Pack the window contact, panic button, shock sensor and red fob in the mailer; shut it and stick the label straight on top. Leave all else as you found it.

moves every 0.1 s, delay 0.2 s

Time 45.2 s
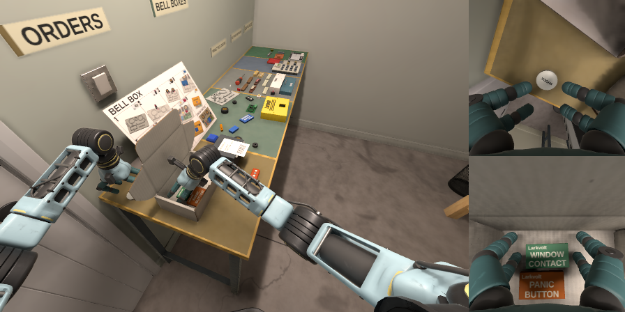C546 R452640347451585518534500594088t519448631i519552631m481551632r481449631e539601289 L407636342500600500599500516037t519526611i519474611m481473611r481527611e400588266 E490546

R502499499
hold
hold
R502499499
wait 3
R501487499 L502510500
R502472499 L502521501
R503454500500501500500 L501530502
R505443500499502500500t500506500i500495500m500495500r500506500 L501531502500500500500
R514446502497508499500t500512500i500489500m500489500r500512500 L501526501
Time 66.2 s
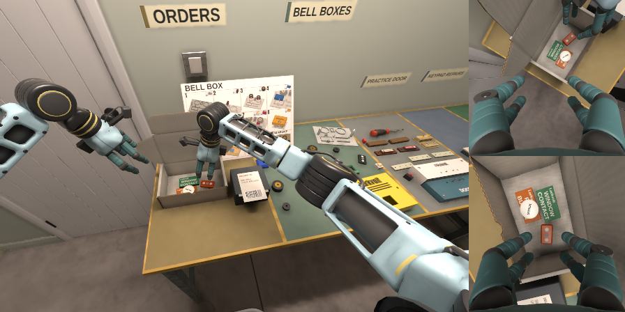C546 R475622353480598502507500600043t519471631i519529631m481529631r481471631e547579307 L428593341524594526566504425061t519538631i519460631m481459631r481541631e385568260 E490546

R526464490503498504500t500505500i500495500m500496500r500505500 L498490511504507502500t500488500i500512500m500512500r500488500
R528465488503498504500 L498492512504507503500t500495500i500512500m500512500r500488500
R530466488503498504500t500504501i500496501m500497501r500504501 L497494512504507503500t500495500i500506500m500511500r500489500
R530466489503498504500t500503500m500496500r500503500 L497496513503508503500t500497500i500506500m500506500r500494500
R530467491504497504500t500501500i500498500m500498500 L497498513503508502500t500497499i500503499m500503499r500497499
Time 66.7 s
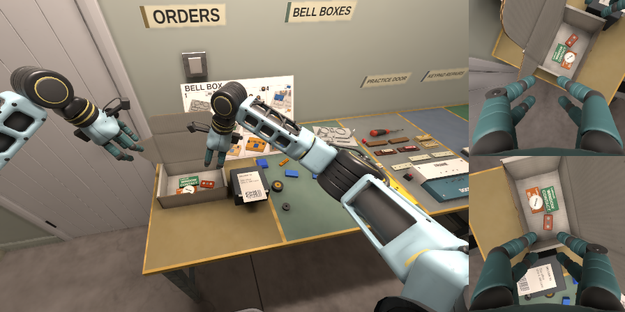C546 R484606350475597506505495600028t519478631i519522631m481523630r481478631e559576309 L427589346524593528557510418029t519522631i519477631m481475632r481525632e387566263 E490546

R530467495504497504500t500507498i500490497m500490498r500511497 L497499514503507502500t500493498i500511497m500509497r500491497
R528469505505497504500t500501500i500499500m500500501r500501500 L497501514504507502500t500499500i500501500m500502500r500498500
R524473516505497504500t500504499i500493498m500494498r500507498 L497502515504507503500
R516482528506497503500t500497501i500503501m500503501r500496501 L496504515504507503500t500503501
R507492536505497502500i500503501 L497504515503507502500
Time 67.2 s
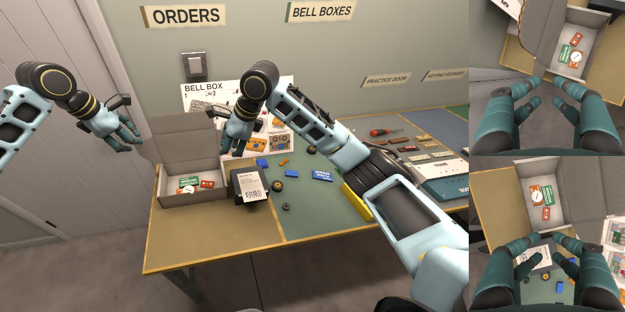C546 R496593348469595511502489599016t519483630i519516630m481517630r481485630e572575308 L425589352524593529548515414015t519516630i519484630m481483630r481517630e390565267 E490546

R500501541505498501500m500503501 L496504514503506502500
R495505541505498501500 L497503512503506502500
R494507539505499501500 L497502510503505502500
R494507535504499500500 L498502508502504501500
R495506528504499500500 L499501506502503501500
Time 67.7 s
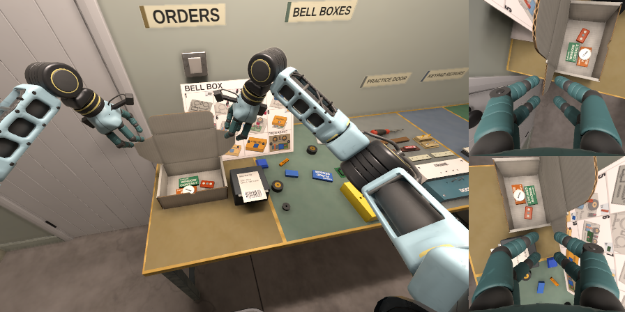C546 R498590365465592516498482598022t519481631i519518631m481519631r481482631e570571309 L423591359524592531538520410022t519519631i519481631m481481631r481519631e393565270 E490546

R497504521 L500501504501502501500
R498503511
R500501504 L501500499500501500500
hold
hold
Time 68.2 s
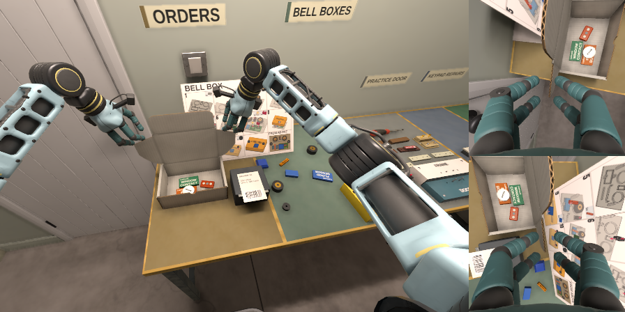C546 R496592375465592519497478598022t519481631i519519631m481519631r481481631e563568311 L423592361524592531534522409022t519519631i519481631m481481631r481519631e394564272 E490546

L501499499
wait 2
R497509499 L503509499e500501500
R494519498t500505500i500495500m500495500r500504500e497506499 L506519500t500495500i500505500m500506500r500494500
R493526497 L508526500
R494525497500501500500t500505500i500495500r500504500 L508525500500499500500t500495500i500505500m500506500r500494500
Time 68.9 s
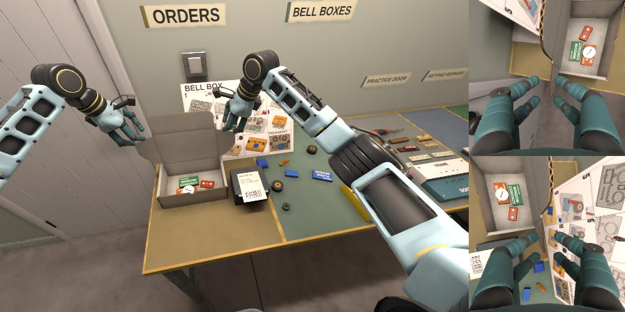C546 R496592376465592520497478597022t519481631i519519631m481519631r481481631e563568311 L423592362525592531533522408022t519519631i519481631m481481631r481519631e394564272 E490546

R496517496497506500500t500505500i500495500m500495500r500504500 L507517498497494499500t500495500i500505500m500506500r500494500
R498508494493511499500t500505500i500495500m500495500r500504500 L505508495494489498500t500495500i500505500m500506500r500494500
R499502492490515499500t500505500i500495500r500504500 L504501493491485497500t500495500i500505500m500506500r500494500
R500500491489518499500t500505500i500495500m500495500r500504500 L504499492489482496500i500505500m500501500r500494500
R499499490489520500500t500499500i500495500m500501500r500504500 L505499492489480496500t500501500i500505500m500500499
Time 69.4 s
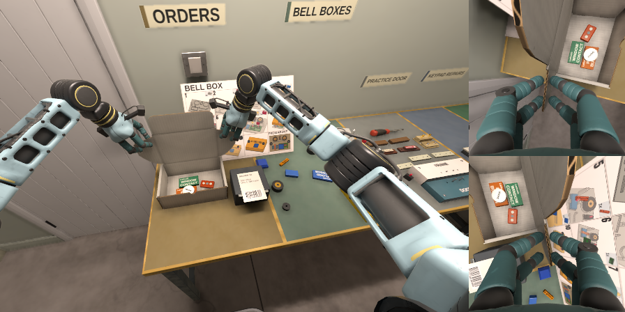C546 R493601375467592519502481598008t519488631i519512631m481512631r481487631e562571310 L425601361524592530539519410007t519512631i519488631m481489632r481511632e395567272 E490546

R499500490489521501500t500499500i500495500r500504501 L506500492490479495500i500505500
R498500490492522502500m500500499r500504500 L506500491493478496500t500494498i500507497m500513495r500492496
R497500490495522502500r500505500 L507500491497478496500t500487494i500514492m500522490r500485491
R496500489499523502500t500507497i500492496m500488495r500507496 L508500491500477498500t500483492i500519488m500529486r500480487
R496501488501523502500t500512494i500484491m500479491r500514492 L508499491501477499500m500527486
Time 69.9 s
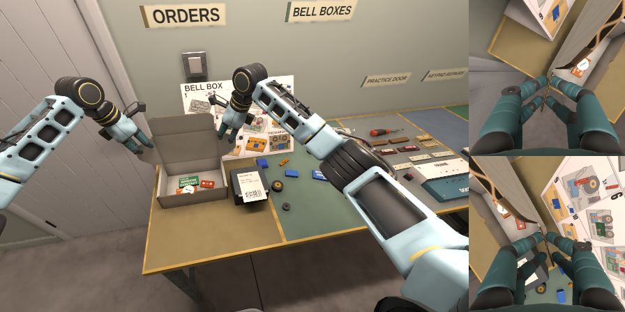C546 R493601371471595513534497594001t518488632i519506632m481516632r481493631e559571310 L427601358522595523567503426000t518510631i519495631m481488632r481503631e396567273 E490546

R495501488502524502500t500516492i500478486m500473487r500518488 L509499492502476499500
R496500488502524502500i500479487m500477489r500515490e504506498 L510500492503476499500i500519488m500525487
R495500489503523502500m500479490r500515491 L510500492504477499500t500487494
R495501489503523502500 L511501492505477499500
R494501489504523503500 L511501492505477498500e497503496
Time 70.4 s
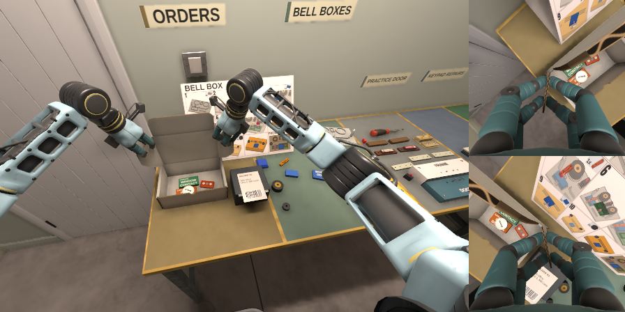C546 R492602367476594524565497576000t518491630i519505631m481511630r481497629e562575309 L430602355513594531588503454000t518508630i519494630m481490632r481503630e394570270 E490546

R493501489504523503500 L511501493505477498500
R493501489504523504500 L511501493505477498500
R493501490504522504500 L511501494506478498500
R493502490505522504500 L512501494506478498500
R493502490506522504500 L512502493507478498500
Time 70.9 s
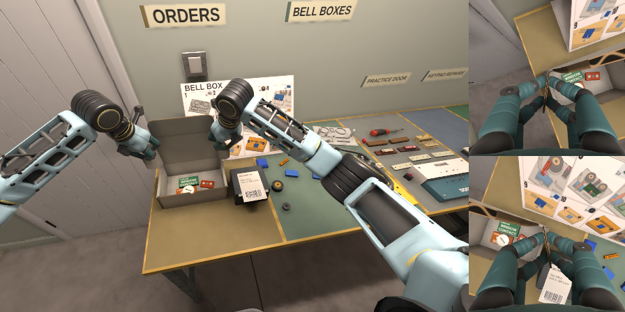C546 R490602364483592536587497549000t518492630i519505631m481511630r481497629e562578308 L433602352502592540599503487000t518507630i519494630m481490631r481503630e392571268 E490546

R494504488509520505500 L511504491510480498500
R495507485512517506500 L511507488514483499500
R498510482516511506500t500512494 L509510484518489501500
R500513480520506506500e519519488 L508513482521494502500
R502515480523501505500 L507515481523499503500
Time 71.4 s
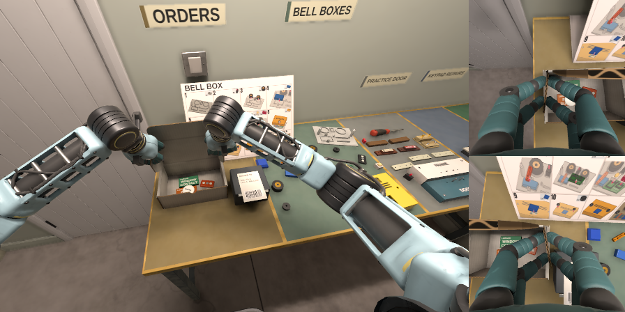C546 R488604359490585551598499521000t518492630i519505631m481511630r481497629e560583306 L436604349490586551598501518000t518507630i519493630m481490631r481504630e392575267 E490546

R502517481523499504500t500509496i500483490m500485493r500512493e524523482 L506517482523502504500
R502516483521497503500t500503499i500494497m500495498r500504498e519526478 L505516484521504505500
R502514486517496502500t500499500i500501500m500501500r500499500e515526477 L504515486518504505500e494515474
R502509491512496501500t500496500i500502500m500504500r500498500e510518483 L503510491512503504500e497513482
R502505495t500494500i500504499m500506500r500497499 L502505495e499509490
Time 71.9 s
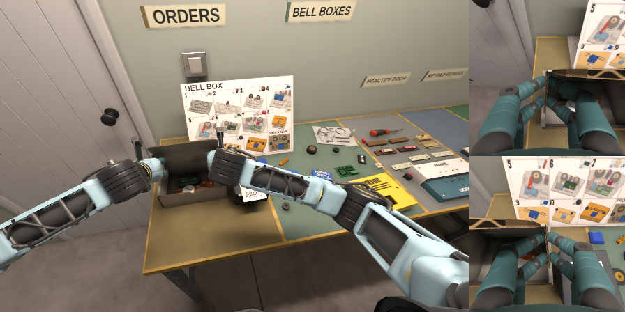C546 R488610354487566573598500518000t518492630i519507631m481510630r481496629e568593299 L438609344485567573598500520000t518507630i519493630m481491631r481504630e387581256 E490546

Rt500483501i500520499m500518501r500480501
Ri500523499m500514501r500476501
Ri500516500r500482502
Rt500495500i500506500r500492501
hold
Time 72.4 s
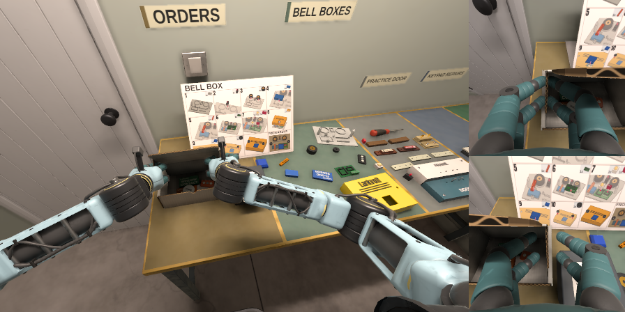C546 R489612351483558579598499521033t518476631i519525631m481525631r481477631e571597295 L438612342485559579598501518000t519507630i519493630m481492631r481505630e386584251 E490546

R502494493i500499500
R504487484500500499500i500499500e497507494
R504476474501498496500e495506496
R503465466502495491500
R502456463504492486500
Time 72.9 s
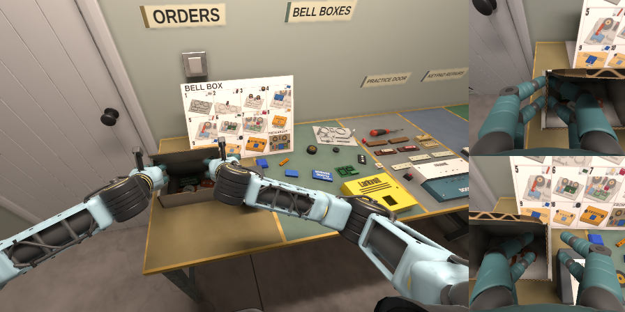C546 R489610349483558579598498521039t518473631i519528631m481527631r481472631e571598294 L438612341485559579598501518000t519507630i519493630m481492631r481505631e386584251 E490546

R500452462505489483500
R497453470505488481500e480477522
R492455482505488481500e479468526
R486457502505488481500e477463526
R479460520506488481500e475461523
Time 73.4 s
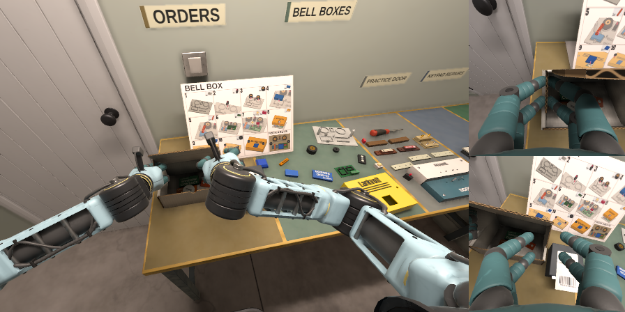C546 R489591334485557581591476534039t518473631i519528631m481527631r481472631e566595298 L438612342485559579598501518000t519507630i519493630m481492631r481505631e386584251 E490546

R475464532506488481500e478462520
R473467537506488481500
R474476532505488482500
R475487524505488482500 Lt500490496i500519490m500520490r500480489
R477499515506488482500 Lt500496498i500509496m500509496r500491496
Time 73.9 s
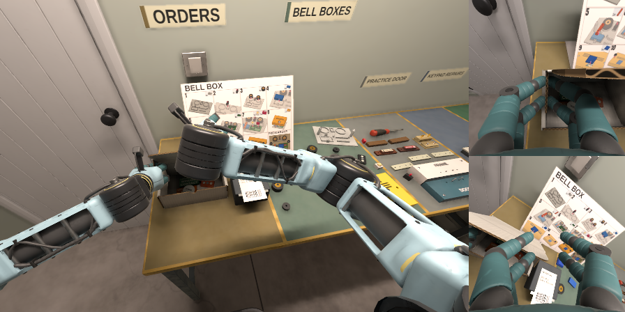C546 R481577343487555583575451545039t518473631i519528631m481527631r481472631e556579308 L438612342485559579598501518000t519507630i519493630m481492631r481506631e386584251 E490546

R478508509506487482500 Lt500501500i500499500m500499500r500501500
R482510504506487482500 Lt500503500i500497500m500497500r500503500
R487508501506487482500 Lt500504500i500496500m500496500r500504500
R491504499505488481500 L502495493t500511500i500489500m500488500r500513500
R494502498505488481500 L503488485i500489500r500513500e499504493
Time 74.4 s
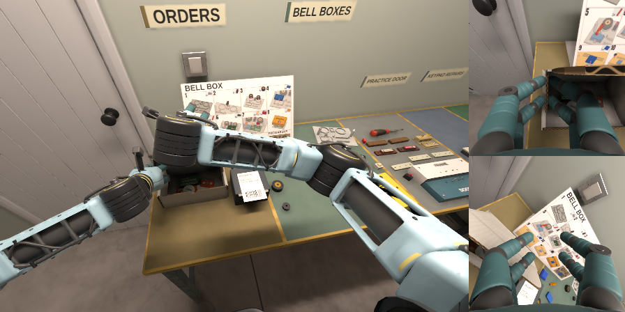C546 R470575350487552584550430551039t518473631i519528631m481527631r481472631e550571310 L439612341485559580598501518001t519509631i519491631m481491631r481508631e386584251 E490546

R496502497505488481500 L502479473499502501500i500492500m500492500r500509500e493499486
R497501497506488482500r500499500 L498473464498504501500
R498501496505488482500 L483477466495508501500
R498502496505488482500e503487503 L466486476492512501500t500499500i500502500m500503499r500498500
R499502496504489484500 L458498496489516501500t500496500i500504500m500506499r500495500
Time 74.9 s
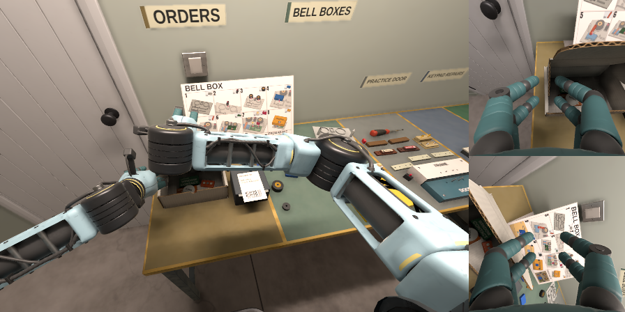C546 R467577350485549586515415550039t518473631i519528631m481527631r481474631e549567311 L438605332487560579599502514023t519520631i519481631m481480631r481520631e384583247 E490546

R499502497504492488500 L461506516488517501500m500506500
R500502496503495493500r500498500 L472511536489517501500t500496500i500504500r500495500
R502502495503497497500 L483514550491515501500t500496500i500504500m500504500r500495500
R503504492504499499500 L490517557492514501500t500496500i500504500m500505500r500495500
R504506489505499501500r500498500 L494519560492514501500t500496500i500504500e521516548
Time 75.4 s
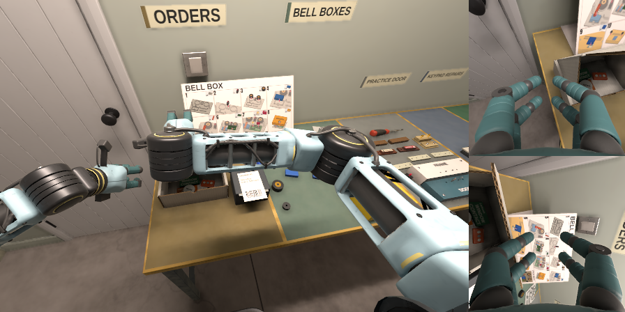C546 R466577349483546587492411546038t518473631i519528631m481527631r481474631e550563312 L424606336503572570600504491014t519515631i519485631m481485631r481515631e376570236 E490546

R504508486507500502500 L495520560492514501500t500499500i500501500m500502500
R505510484509500502500 L497520561492514502500t500496498i500508497m500508497r500492497
R505511483510500502500 L505520559492513502500t499500500i500501500m500501500r500499500
R505511483510500502500r500497500 L516520556492513502500t500495498i500508497m500509496r500492496
R505511484509500502500 L532518547493511502500t500491496i500514493m500514493r500486493
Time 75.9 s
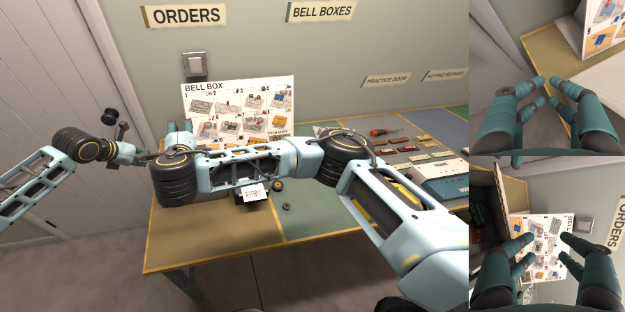C546 R467580343482538591493407537038t518474631i519528631m481527631r481473631e551565312 L420615362516580558595502470004t519510630i519491630m481492630r481508630e385576255 E490546

R504510486508500502500t500498500 L546515536495509502500t500487494i500518490m500519489r500481489
R504508489507501502500 L553512524496506502500t500504502i500495502m500497501r500503501
R503506491506501501500r500497501 L552509516498504501500t500503501i500498501m500500501r500501500
R502505494t501499501 L539506510499503501500t500503501i500498501
L522503504t500497499i500505498m500506497r500494498
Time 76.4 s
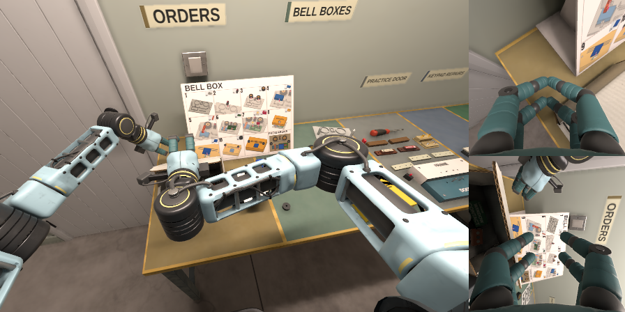C546 R468584338481527594495404527039t518473631i519528631m481527631r481473631e550568311 L433622378523585548590500457000t518507629i519495628m481494629r481506629e405577277 E490546

Lt500492496i500513494m500514492r500486493
Rt500499500 L503500499t500488494i500517491m500519489r500481490
Rr500499500 Lt500494497i500510495m500512494r500488494
Lt500501500i500499500m500501499r500498499
R501500499503500501500 L503501499t500503501i500496501m500499500r500501500
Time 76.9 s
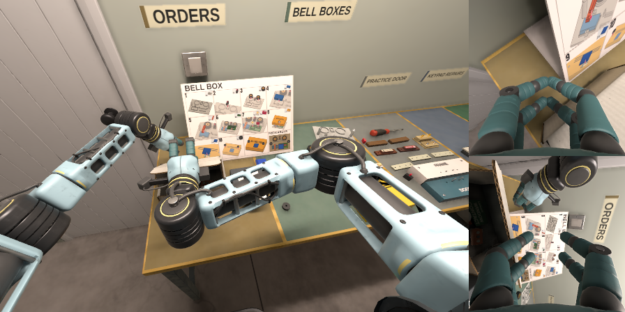C546 R468585336482524595495403524039t519473632i519528631m481527631r481472631e549569311 L442624381523585546589500454000t518507629i519496628m481495629r481506629e412577281 E490546

R502500495510500503500t499499500e498498500 L512504500m500499500r500501500
R502501491517500504500e495498500 L521508499t500501501i500499501m500501500r500499500
R503502488522500505500 L526511498t500492497i500511495m500512494r500488494
R503503488524500505500 L526511496t500484492i500523487m500523486r500477486
R503505488525500505500 L519508496t500483491i500524484m500525483r500475483e507501503
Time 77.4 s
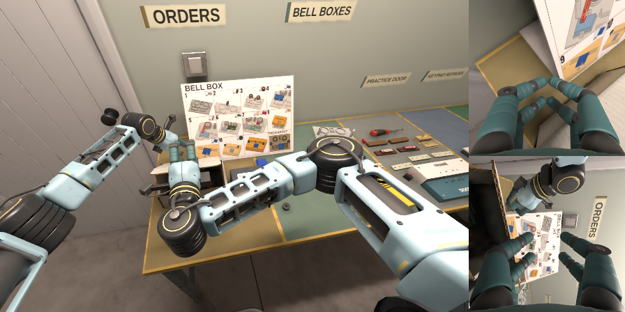C546 R468585335481515597497401515039t518473631i519528631m481527631r481473631e549568311 L446625381523585546589500455001t518510629i519493629m481493629r481507629e413577282 E490546

R503510488524500505500e492521493 L511505496t500489495i500517490m500519489r500482489
R503521487522500505500t500499500e496535488 Lt500496498i500507496m500509495r500491495
R502532489518500504500r500499501e500545483 L502501498t500503501i500497501m500499500r500501500
R501538496e504545481 Lt500504502i500495502m500497501r500504501
R499540506e507541481 Lt500504501i500496501
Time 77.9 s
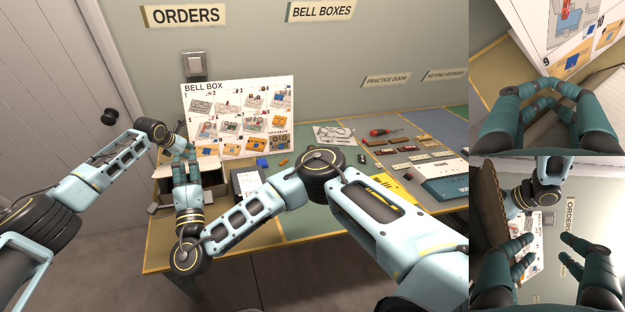C546 R469589330481478596504403478038t518474631i519527631m481527631r481473631e545574308 L453629380523585547589501455000t518508629i519496628m481494629r481505628e415579282 E490546

R498537517500500499500t501495501r500495501e509533483 L501503498499500500500t500498499i500504498m500506497r500499499
R497531524496500499500t501493501r500493501e509524487 Lt500489494i500516491m500518490r500490493
R497520521489500498500t501494501 Lt500482490i500525483m500527481r500481486
R498511514485500497500t500495501r500496500 Lt500482490i500524483m500527480r500478484
R499503507488500498500 Lt500489495i500516491m500519488r500487492
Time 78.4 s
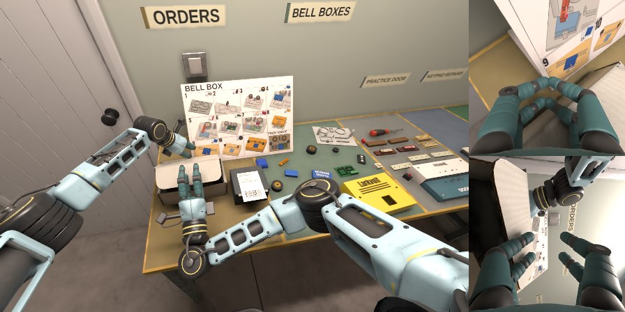C546 R469604333482475595505403476038t519473631i519527631m481527631r481473632e547590301 L453628381524586546589500455000t518508628i519497627m481492629r481503626e416578283 E490546

Lt500496499i500506497m500509495r500496498
Lt500503501i500497501m500499500r500506502
Rr500498500 Lt500505501i500493502m500496501r500509503
R501500501500500500500t500497500 Lt500504501i500494502
R501500501 Lt500495498i500506497m500508496r500498499
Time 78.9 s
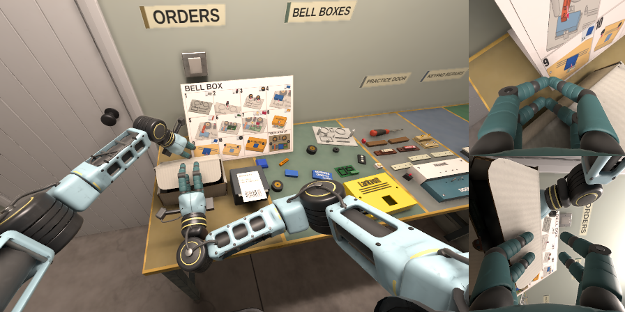C546 R468605336481488597502401489039t519472631i519527631m481527631r481472631e549591301 L453628381523586546589500455000t518509629i519495628m481491629r481504626e416578283 E490546

Lt500483491i500524485m500525484r500482488
Lt500474484i500535472m500535471r500472476
Rt500498501 Lt500479487i500530476m500532474r500474478
Lt500486491i500522484m500524482r500482486
Lt500492496i500514491m500516490r500490494
Rt499498501r500499500 Lt500498499i500505497m500507496r500499499
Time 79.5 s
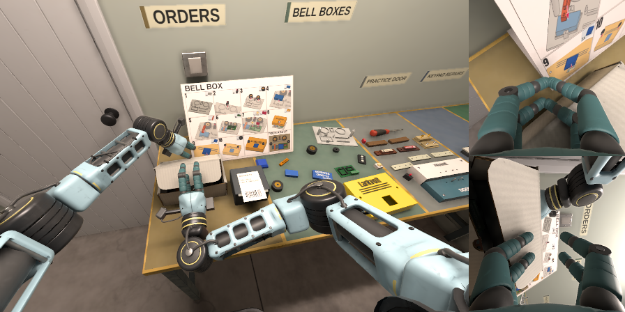C546 R468605336481489597502401489039t519473631i519527631m481527631r481472631e550591301 L453628380524586546589500455000t518507627i519497626m481493627r481502624e416578283 E490546

Lt500504502i500495502m500498501r500508504
Lt500507503i500492503m500495503r500511505
Rt500497500
Lt500493497i500509495m500511494r500497497
L502502498t500480489i500527482m500528481r500481486
Lt500474483i500535472m500535470r500473476
Rr500499501 Lt500481488i500527479m500529476r500477481
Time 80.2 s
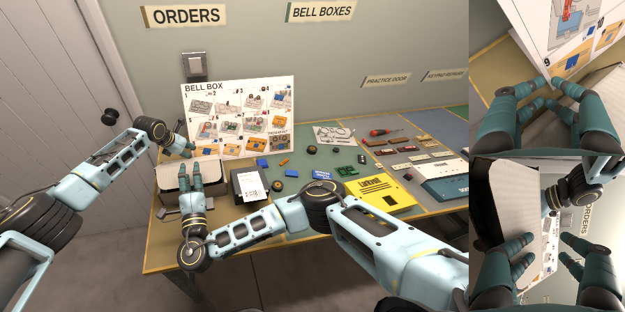C546 R468605336481489597502401489038t518473631i519527631m481527631r481473631e550591301 L453628381524586546589500455004t518512630i519492628m481490629r481504625e416578282 E490546

Lt500487493i500519487m500521485r500485489
Lt500493497i500510494m500513492r500494496
Lt501500500i500502499m500505498r500502501
Lt500506502i500492503m500496502r500510505
Lt500507503i500491504m500494503r500511506
Lr500510505
Rr500498500 Lt500492497i500510495m500513494r500495498
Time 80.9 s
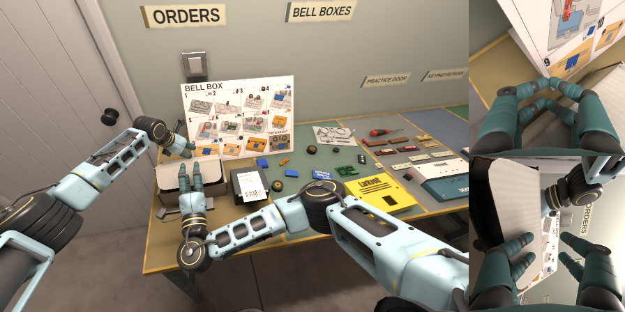C546 R468605335481489597502401489038t518473631i519527631m481527631r481473631e550591301 L453628381524586546589500455000t518511628i519494626m481491628r481504624e416578282 E490546

Lt500479488i500528481m500530480r500479486
Lt500473483i500535472m500537471r500471477
Lt500481488i500526480m500531476r500475481
Lt500488493i500518488m500523484r500483488
Lt500494497i500510494m500515491r500491495
Lt501500500i500501499m500506497r500499500
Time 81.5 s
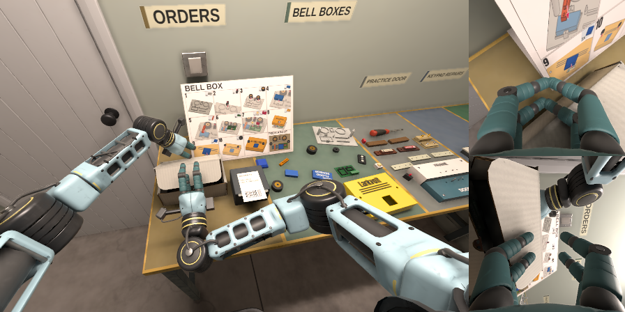C546 R468605336481489597502401489038t518473631i519527631m481527631r481473631e550591301 L453628380524586546589500455000t518508627i519498625m481493627r481502624e416578283 E490546

Lt500506503i500492504m500497502r500509504
Lt500507503i500490504m500495502r500511504
Rr500498500 Li500492504m500496502r500510504
Lt500493496i500510495m500511493r500496497
Rt501496501 Lt500479489i500528482m500528481r500480486
Lt500473483i500536472m500536471r500472477
Lt500481489i500526480m500530477r500476482
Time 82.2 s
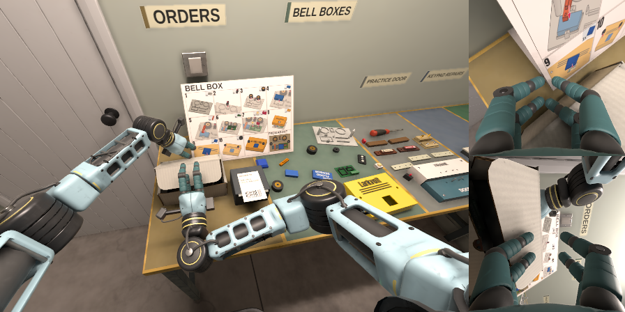C546 R468605336481489597502401489038t518473631i519527631m481527631r481473631e550591301 L453628381523586546589500455009t518514630i519489628m481489629r481505625e416578282 E490546

Lt500487494i500518488m500523485r500484490
Lt500494497i500510494m500515492r500492496
Rt500497500r500499500 Lt500500501i500501500m500506498r500501501
Lt500506503i500492504m500496503r500510505
Lt500507503i500490504m500495503r500511505
Lm500496502
Rr500499500 Lt500492496i500510495m500513493r500495497
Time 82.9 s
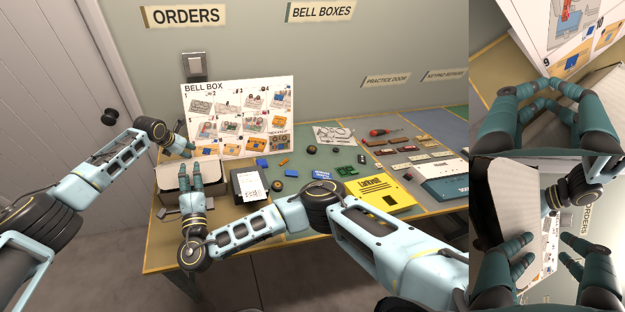C546 R468605336481489597502401489039t519473631i519527631m481527631r481472631e550591301 L453628381524586546589500455001t518511629i519494627m481490629r481504624e416578283 E490546

Rt499497501 Lt500479489i500528482m500530480r500479486
Lt500473483i500536472m500536470r500471477
Lt500481488i500526479m500531475r500475481
Rr500500501 Lt500488493i500518487m500523483r500483488
Rr500501500 Lt500494497i500510494m500515491r500492495
Lt500500501i500501499m500507496r500500501
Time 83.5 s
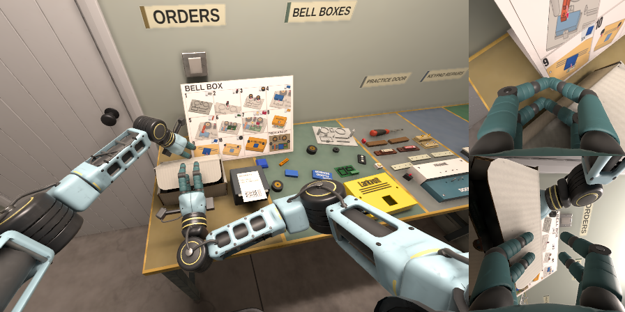C546 R468605336481489597502401489039t518473631i519527631m481527631r481473631e550591301 L453628381524586546589500455000t518508627i519498625m481493628r481502623e416578283 E490546

Rt500498501 Lt500506503i500492504m500497502r500509504
Lt500507503i500490504m500495502r500511504
Lm500496502r500510504
Lt500496498i500505498m500506497r500501500
Lt500482491i500524486m500524485r500484490
Rt501496500 Lt500473483i500536472m500536470r500472477
Lt500479487i500529477m500532473r500473479
